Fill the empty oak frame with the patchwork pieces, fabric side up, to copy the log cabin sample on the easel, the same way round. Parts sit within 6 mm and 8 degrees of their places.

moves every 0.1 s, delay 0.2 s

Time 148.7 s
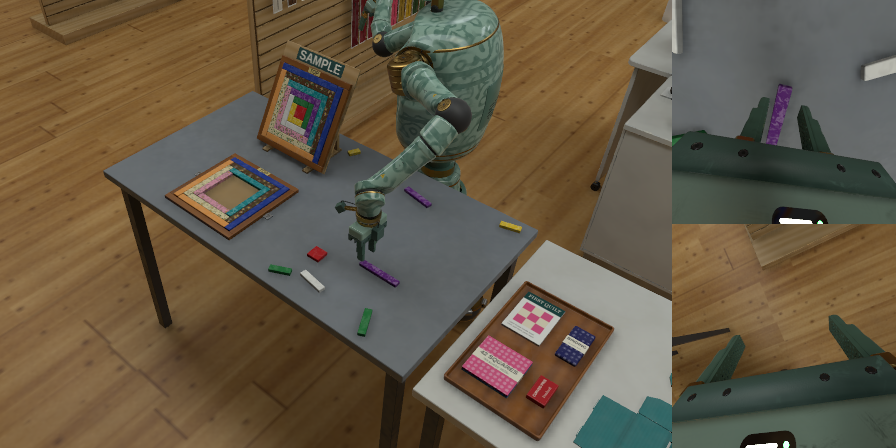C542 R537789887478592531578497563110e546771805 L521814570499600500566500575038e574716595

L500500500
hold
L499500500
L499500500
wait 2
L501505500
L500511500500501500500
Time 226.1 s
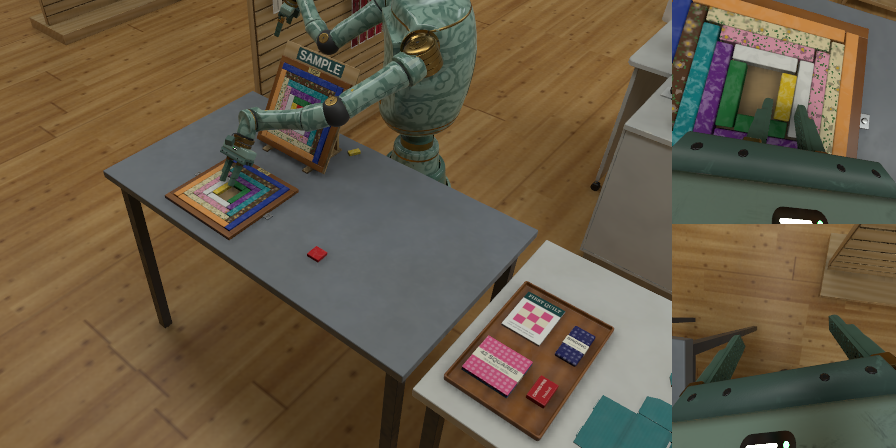C542 R444789876465592516536497593110e493771810 L410818657459579454425500567029e500755663

L540485470499512501500
L546492466498517502500
L549497467498519502500
L550499469499520502500
L551500470499521503500
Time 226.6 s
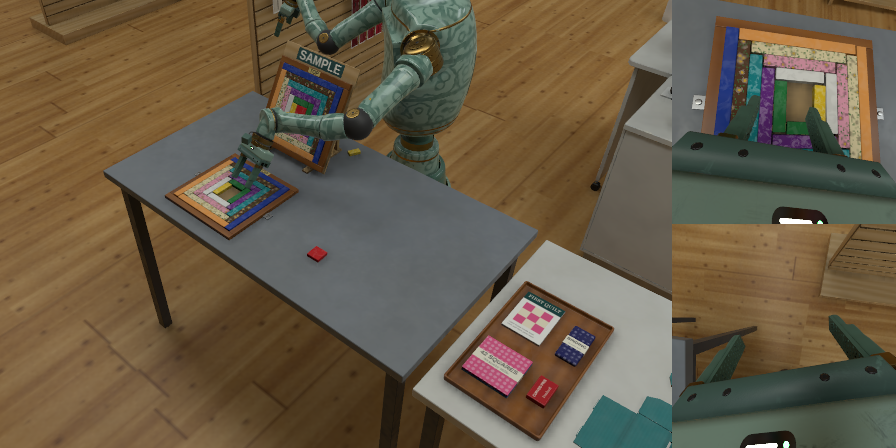C542 R444789876465592516536497593110e493771810 L427809645450577460437499578060e518751637

L553500472499522503500
L555500476499522503500
L556500480499522504500
L558500485500522504500
L560500491500522504500
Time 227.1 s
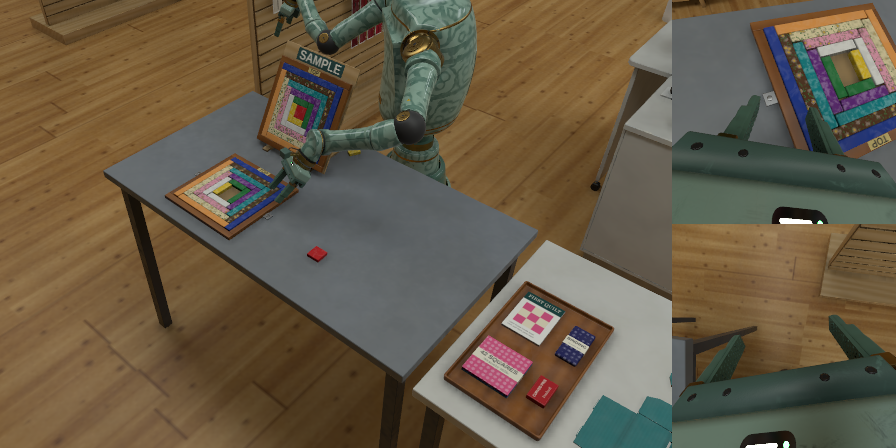C542 R444789876465592516536497593110e493771810 L455809629434573481472500596060e553738618

L560499501500523504500
L560500513500523503500
L557501527501523503500
L552502540502524503500e543501511
L544502550503525503500e529500509
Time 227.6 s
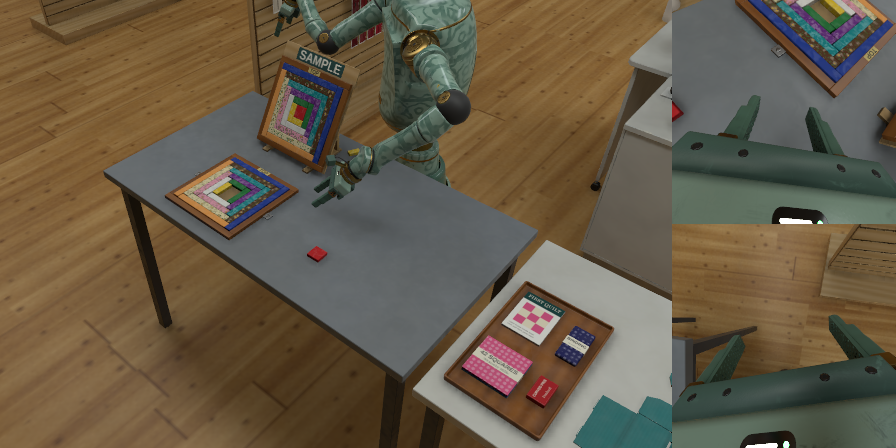C542 R444789876465592516536497593110e493771810 L489808629426567512517501599060e586723618

L535501556503525504500e516498505
L527500560503525504500e504500501
L522500563503525503500
L517501565503525503500
L513500566503524503500
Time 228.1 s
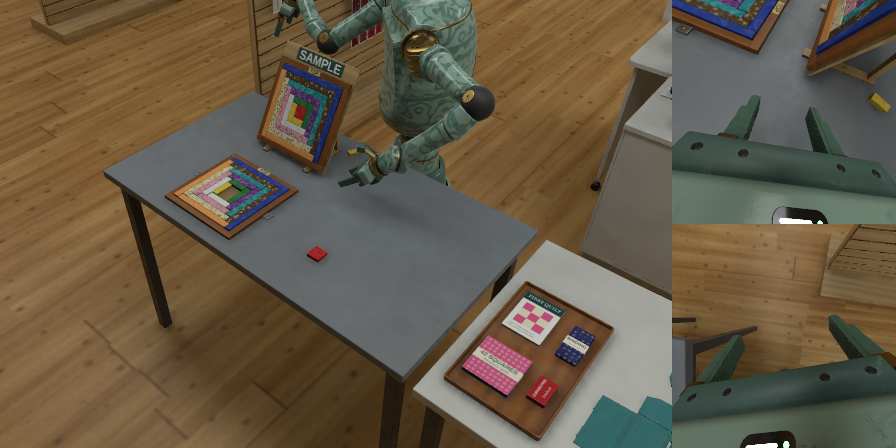C542 R444789876465592516536497593110e494771810 L508808655434561543555500584060e594723621

L510500567503524502500
L508501565504524502500
L506503561504521502500
L504505552502516501500
L503507537501510501500
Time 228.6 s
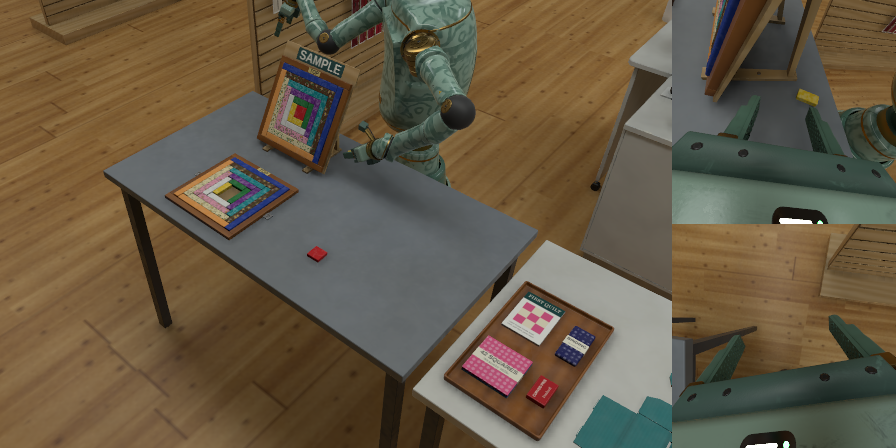C542 R444789876465592516536497593110e494771810 L515809693459554573587500549060e573731616

L502509521501504500500
L502506509
hold
hold
hold
